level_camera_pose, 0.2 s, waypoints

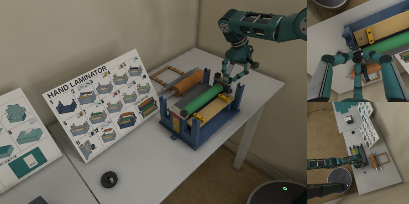R 282 539 742, -16 99 2, -98 -16 15, 29, tips 0 -22 151, 20 11 152, -20 12 153. Base. Camera 695, -5 66 75, 100 7 0
R570635436484599502402484515029t500500500i500500500m500500500 B500500500

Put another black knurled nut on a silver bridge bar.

R570635435485599495408484465028t500502499
